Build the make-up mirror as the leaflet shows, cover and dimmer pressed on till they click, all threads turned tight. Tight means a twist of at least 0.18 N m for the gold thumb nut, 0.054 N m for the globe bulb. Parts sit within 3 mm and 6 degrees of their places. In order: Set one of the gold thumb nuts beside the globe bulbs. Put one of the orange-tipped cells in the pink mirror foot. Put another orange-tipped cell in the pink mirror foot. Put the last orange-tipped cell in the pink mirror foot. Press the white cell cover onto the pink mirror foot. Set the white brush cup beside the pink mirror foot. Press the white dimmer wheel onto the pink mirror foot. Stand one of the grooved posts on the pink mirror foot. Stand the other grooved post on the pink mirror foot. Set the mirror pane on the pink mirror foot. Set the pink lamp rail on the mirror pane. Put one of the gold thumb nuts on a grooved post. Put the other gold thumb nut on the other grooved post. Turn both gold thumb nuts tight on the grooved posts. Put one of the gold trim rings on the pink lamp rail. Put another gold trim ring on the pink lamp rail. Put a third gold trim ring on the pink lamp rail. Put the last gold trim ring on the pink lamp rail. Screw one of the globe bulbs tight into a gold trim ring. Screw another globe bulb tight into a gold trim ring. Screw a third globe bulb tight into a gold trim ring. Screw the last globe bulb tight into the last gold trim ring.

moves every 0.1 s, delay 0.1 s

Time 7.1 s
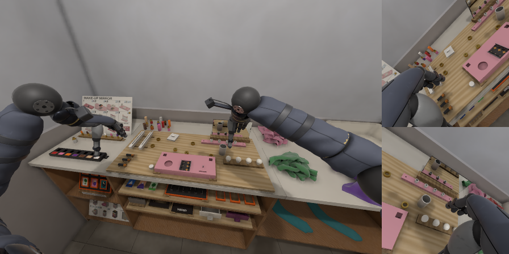C531 R542579358500600500535500594096t515488623i521606624m504606625r487607622l472604602e592553284 L426574341500600500465500406096t515512623i521394624m504394625r487393622l472396602e373580281 E520531

hold
B500500503
B500500510
B500500521
B500500532
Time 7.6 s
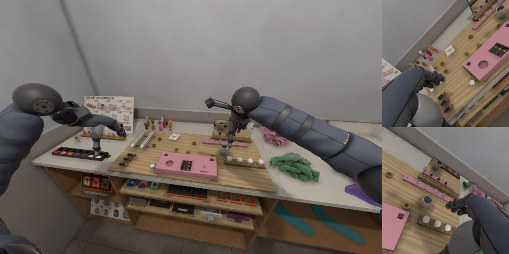C531 R542579358500600500535500594096t515488623i521606624m504606625r487607622l472604602e592553283 L426573341500600500465500406096t515512623i521394624m504394625r487393622l472396602e374580282 E520531

R498500500 L498500499 B500500542
B500500551
B500500559
R499499500 B500500565
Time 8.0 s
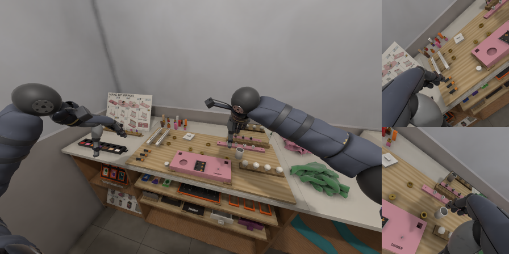C531 R541579358500600500535500594096t515488623i521606624m504606625r487607622l472604602e594553281 L426574341500600500465500406096t515512623i521394624m504394625r487393622l472396602e375580284 E520531

L499500499 B500500571
B500500576
R499500499 B500500579
B500500581
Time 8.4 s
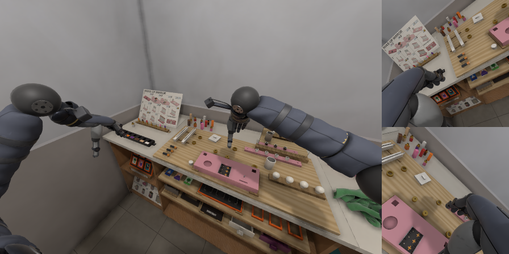C531 R541579358500600500535500594096t515488623i521606624m504606625r487607622l472604602e594552281 L426574341500600500465500406096t515512623i521394624m504394625r487393622l472396602e376580284 E520531

B500500581
B500500581
B500500578
B500500574
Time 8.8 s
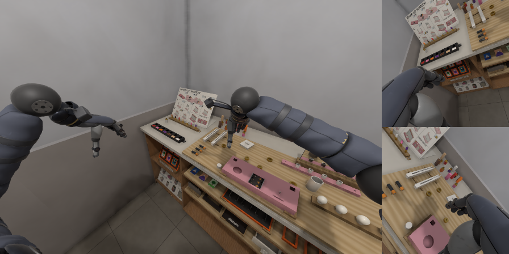C531 R541579358500600500535500594096t515488623i521606624m504606625r487607622l472604602e594552281 L426574341500600500465500406096t515512623i521394624m504394625r487393622l472396602e376580284 E520531

B500500569
B500500563
B500500555
B500500547
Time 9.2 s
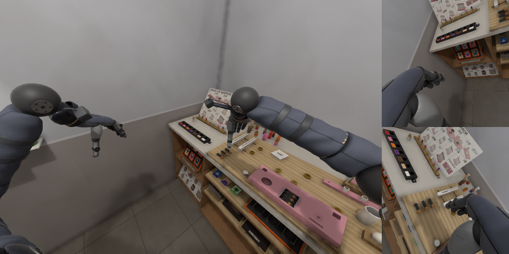C531 R541579358500600500535500594096t515488623i521606624m504606625r487607622l472604602e593552282 L426574341500600500465500406096t515512623i521394624m504394625r487393622l472396602e375580283 E520531

L501499500 B500500538
R502500500 B500500528
L502500500 B500500517
R503500499 L503500501
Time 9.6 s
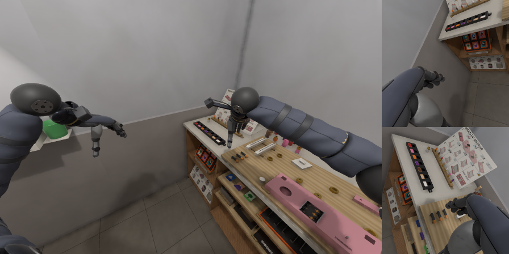C531 R541579358500600500535500594096t515488623i521606624m504606625r487607622l472604602e593553283 L426574341500600500465500406096t515512623i521394624m504394625r487393622l472396602e374580282 E520531

B503500494
L501499500 B509500482
B515500469
L502501503 B521499457
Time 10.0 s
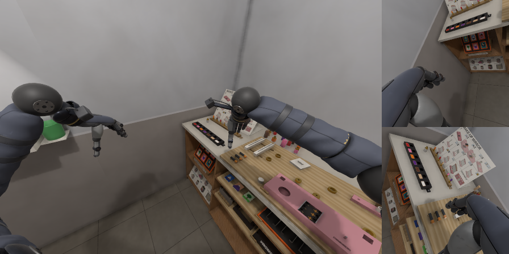C531 R542579358500600500535500594096t515488623i521606624m504606625r487607622l472604602e592553285 L427573342500600500465500406096t515512623i521394624m504394625r487393622l472396602e373580280 E520531

R503501502 L503501503 B526499446
B531498438
R503500500 B534498432
B537498426
